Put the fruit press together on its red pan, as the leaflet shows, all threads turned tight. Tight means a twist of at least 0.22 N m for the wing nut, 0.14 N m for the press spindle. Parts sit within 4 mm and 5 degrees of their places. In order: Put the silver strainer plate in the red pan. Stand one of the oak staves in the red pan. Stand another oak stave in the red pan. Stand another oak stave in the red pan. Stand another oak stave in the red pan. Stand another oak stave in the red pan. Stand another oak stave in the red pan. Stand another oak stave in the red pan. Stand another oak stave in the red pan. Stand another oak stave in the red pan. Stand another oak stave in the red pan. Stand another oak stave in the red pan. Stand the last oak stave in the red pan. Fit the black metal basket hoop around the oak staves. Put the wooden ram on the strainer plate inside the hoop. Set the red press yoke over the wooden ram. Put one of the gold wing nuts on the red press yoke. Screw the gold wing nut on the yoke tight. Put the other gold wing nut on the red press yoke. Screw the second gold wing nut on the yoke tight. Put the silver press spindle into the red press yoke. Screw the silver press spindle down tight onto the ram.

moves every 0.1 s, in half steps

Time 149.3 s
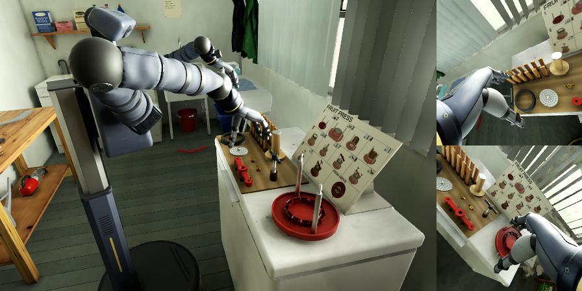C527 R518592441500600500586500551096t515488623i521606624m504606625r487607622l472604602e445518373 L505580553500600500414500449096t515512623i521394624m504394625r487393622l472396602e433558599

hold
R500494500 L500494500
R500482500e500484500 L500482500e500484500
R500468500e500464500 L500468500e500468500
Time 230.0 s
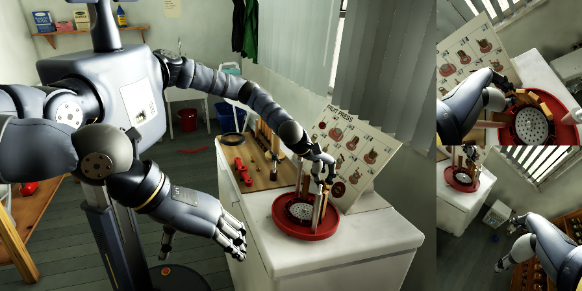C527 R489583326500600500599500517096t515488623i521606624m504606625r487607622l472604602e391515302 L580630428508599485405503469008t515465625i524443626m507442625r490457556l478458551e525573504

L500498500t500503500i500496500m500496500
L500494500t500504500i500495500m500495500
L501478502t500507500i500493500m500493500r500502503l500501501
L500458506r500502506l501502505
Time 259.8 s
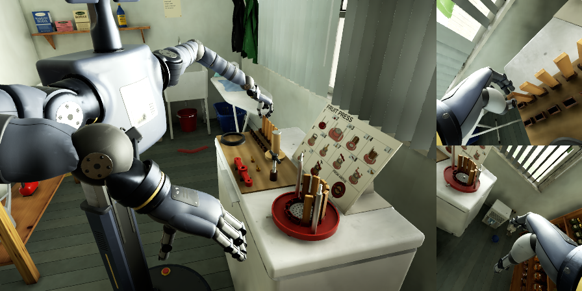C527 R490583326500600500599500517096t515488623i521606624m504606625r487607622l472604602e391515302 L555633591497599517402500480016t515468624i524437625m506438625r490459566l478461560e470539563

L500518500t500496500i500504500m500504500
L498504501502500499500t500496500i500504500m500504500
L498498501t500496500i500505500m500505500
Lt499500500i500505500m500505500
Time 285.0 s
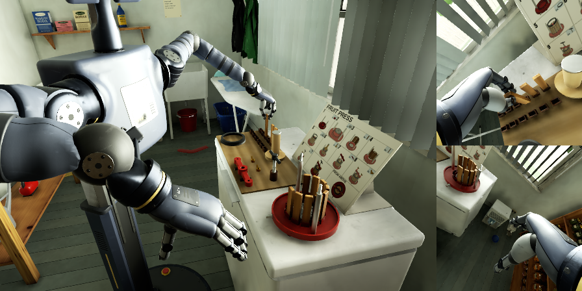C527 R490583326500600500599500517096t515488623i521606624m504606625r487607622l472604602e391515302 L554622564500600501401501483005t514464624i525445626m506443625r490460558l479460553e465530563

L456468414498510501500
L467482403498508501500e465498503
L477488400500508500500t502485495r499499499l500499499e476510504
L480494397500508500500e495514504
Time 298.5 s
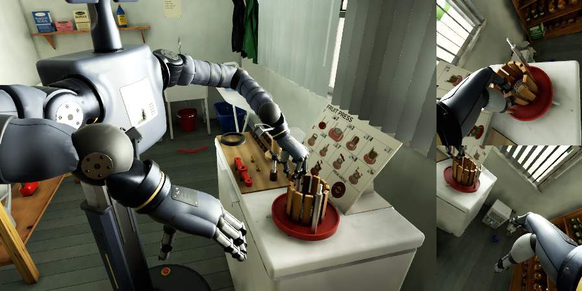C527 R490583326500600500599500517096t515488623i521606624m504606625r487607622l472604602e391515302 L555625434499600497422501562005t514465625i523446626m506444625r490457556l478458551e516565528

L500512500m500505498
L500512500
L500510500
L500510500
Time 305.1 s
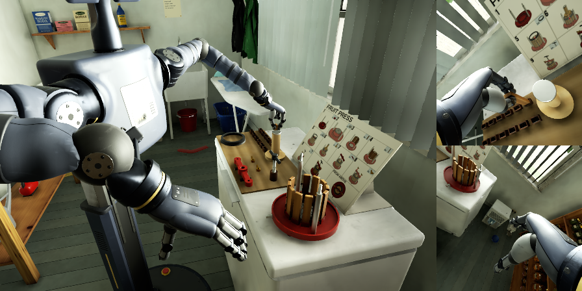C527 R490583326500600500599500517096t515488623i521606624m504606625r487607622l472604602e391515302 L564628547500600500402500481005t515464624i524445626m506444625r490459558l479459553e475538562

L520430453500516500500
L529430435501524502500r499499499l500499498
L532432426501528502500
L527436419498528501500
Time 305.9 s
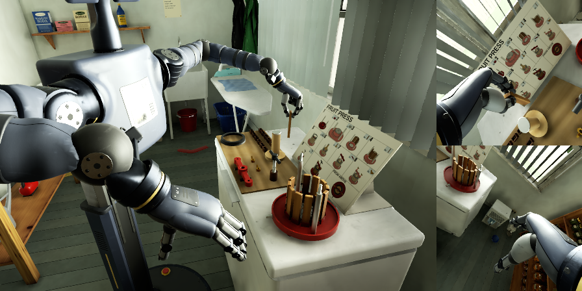C527 R489582326500600500599500517096t515488623i521606624m504606625r487607622l472604602e391515302 L572601515500600500402501520005t515464624i523445625m506444625r490457556l478458551e479539560

L482456405500532500500
L479458406500532500500
L474460405500532500500
L472462404498530501500
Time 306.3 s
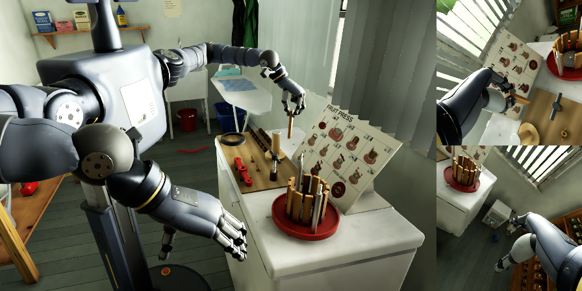C527 R490583326500600500599500517096t515488623i521606624m504606625r487607622l472604602e391515302 L566591491501600500412500547005t515464624i523445625m506444625r490457556l478458551e485542558

L474462405498530501500
L478464404500528500500e552514474
L482462403500526500500e557512468
L487462401498524501500e562512460
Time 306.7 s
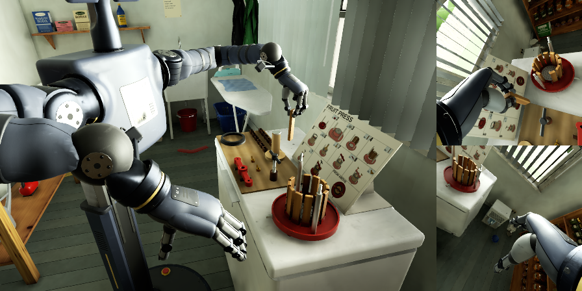C527 R489583326500600500599500517096t515488623i521606624m504606625r487607622l472604602e391515302 L561583469501600500423501564005t515464624i523445625m506444625r490457556l478458551e496545552

L491464399498522501500
L497468399500518500500
L502480400500518500500
L503514410499524498500
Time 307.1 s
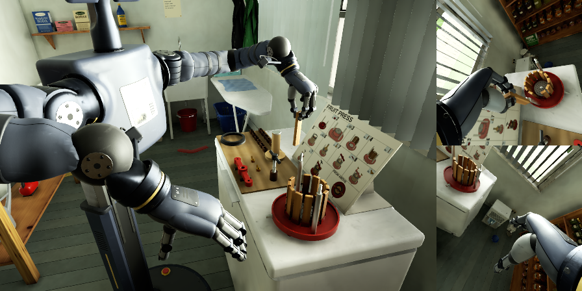C527 R490583326500600500599500517096t515488623i521606624m504606625r487607622l472604602e391515302 L561577447501600499435501576005t515464624i523445625m506444625r490457556l478458551e512548539

L504552425499528498500
L503582453498528501500
L501598478498528501500e501532491
L500604494497526499500e494530500
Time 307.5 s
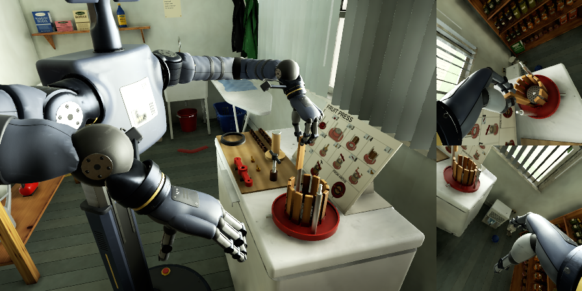C527 R490583326500600500599500517096t515488623i521606624m504606625r487607622l472604602e391515302 L562596438500600499453501588005t515464624i523445625m506444625r490457556l478458551e517555531

L498606501499524498500
L499602503499524498500
L500594500500522500500
L500570500500512500500
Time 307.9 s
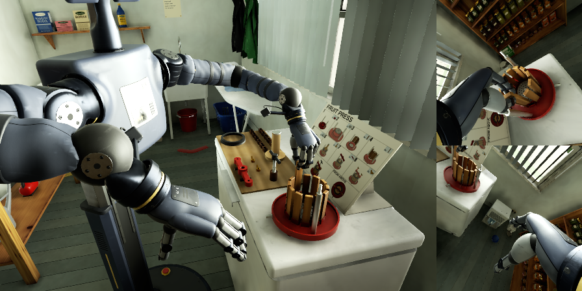C527 R490583326500600500599500517096t515488623i521606624m504606625r487607622l472604602e391515302 L562618438500600499468501595005t515464624i523445625m506444625r490457556l478458551e516563530

L500546500500504500500
L501522502
L498506501
L498500501
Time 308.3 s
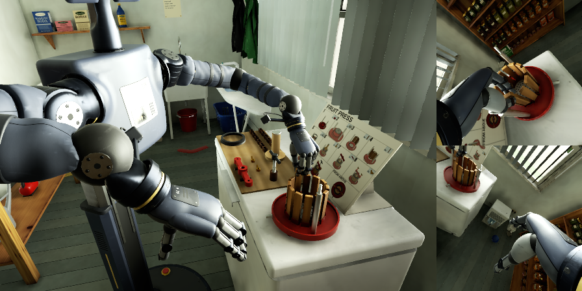C527 R490582326500600500599500517096t515488623i521606624m504606625r487607622l472604602e391515302 L561622438500600499469501595005t515464624i523445625m506444625r490457556l478458551e515565529

hold
hold
L500504500
L500508500
L498510501
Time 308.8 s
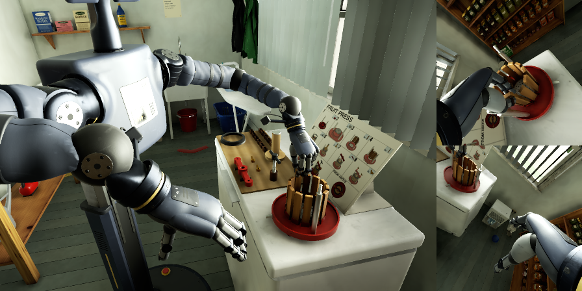C527 R490583326500600500599500517096t515488623i521606624m504606625r487607622l472604602e391515302 L562623438500600499469501595005t515464624i523445625m506444625r490457556l478458551e515566529

L498510501
L500512500
L502512499
L500510500
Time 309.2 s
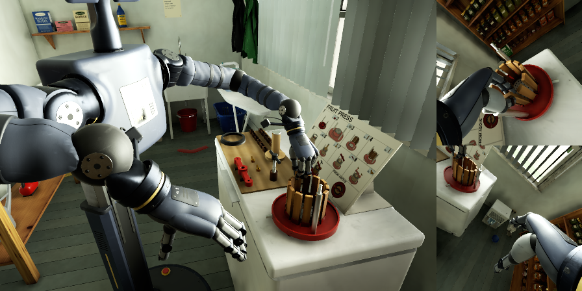C527 R490583326500600500599500517096t515488623i521606624m504606625r487607622l472604602e391515302 L562626438500600499469501595005t515464624i523445625m506444625r490457556l478458551e515567529

L500510500
L500512500
L498512501
L498510501
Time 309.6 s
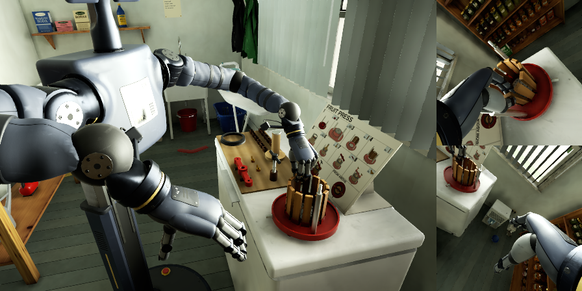C527 R490583326500600500599500517096t515488623i521606624m504606625r487607622l472604602e391515302 L561629438500600499469501595005t515464624i523445625m506444625r490457556l478458551e515568529

L500510500499500498500
hold
L500502500
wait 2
L500502500t501490497i499505498m500505498
Lt500498500i500501500m500501500
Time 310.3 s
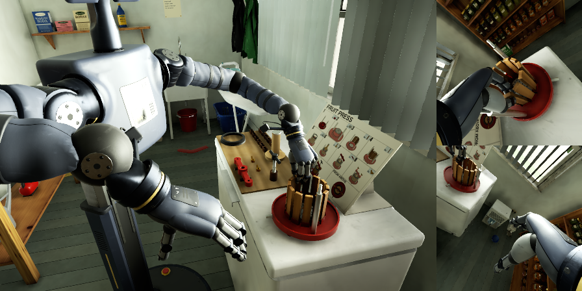C527 R489583326500600500599500517096t515488623i521606624m504606625r487607622l472604602e391515302 L561630438501600499469502595006t514465624i523444626m506444625r490457556l478458551e515568529

Lt500501500i500499500m500499500
Lt500502500i500498500m500497500
L500500500t500503500i500496500m500496500
L500494500t500505500i500493500m500494500r500500501l500500501
L500476500t500506500i500491500m500493500r500500503l500501504
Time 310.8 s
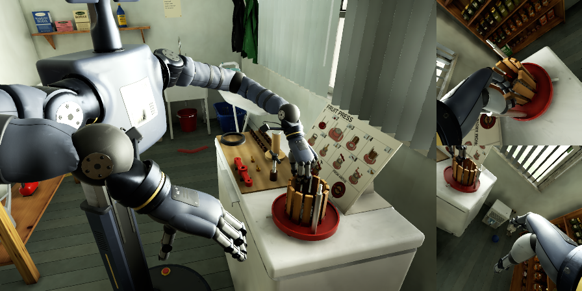C527 R490583326500600500599500517096t515488623i521606624m504606625r487607622l472604602e391515302 L561630438501600499469501595012t514468624i523441626m506440625r490457556l478458551e515568529

L499456503t501504500r500501504l501503504
L497432510500498500500r500502507l500501504e499468517
L493416522500496500500r500501504e494458527
L487410536500494500500r500499503l500500502e483458537
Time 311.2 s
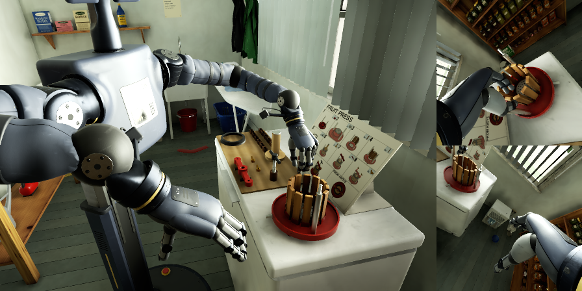C527 R490583326500600500599500517096t515488623i521606624m504606625r487607622l472604602e391515302 L561616440501600499467502594024t515472624i523433626m506434625r490459563l478460556e514562533

L481418549501492502500r500500502e473458545
L475442568499492503500r500501503l501500502
L468472585498492501500
L463498595500492500500l500500502
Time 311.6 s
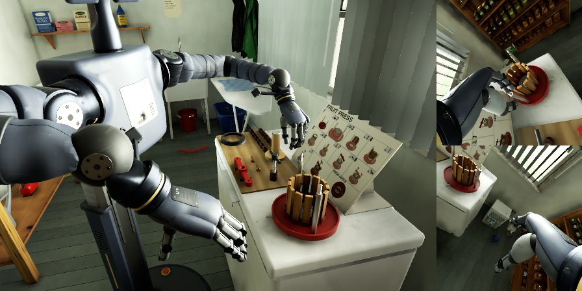C527 R490583326500600500599500517096t515488623i521606624m504606625r487607622l472604602e391515302 L555603455501600498461502592024t515473624i523433626m506434625r490460565l479460558e504553545

L463514595500494500500
L464522593500494500500
L464526593501494502500l501500501
L465526594501494502500
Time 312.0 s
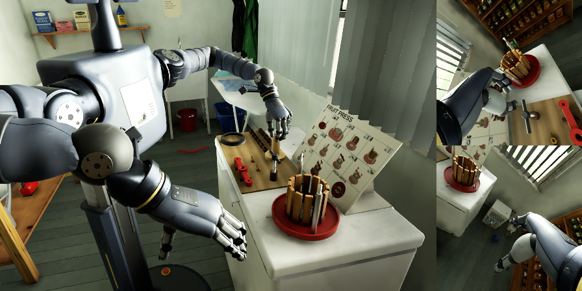C527 R490582326500600500599500517096t515488623i521606624m504606625r487607622l472604602e391515302 L547607476501600498457502590024t515473624i523433626m506434625r490460566l478460559e486544557

L466524594500494500500
L466524594500494500500
L467526596500494500500l500501500
L467526596500494500500
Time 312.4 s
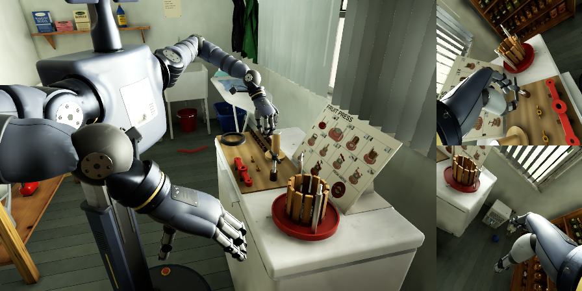C527 R489583326500600500599500517096t515488623i521606624m504606625r487607622l472604602e391515302 L539612497502600498452502588024t515473624i523433626m506434625r490460566l479461559e470533562

L466526594501494502500e442480509
L467526596501494502500
L467526596500496500500
L467526596500496500500
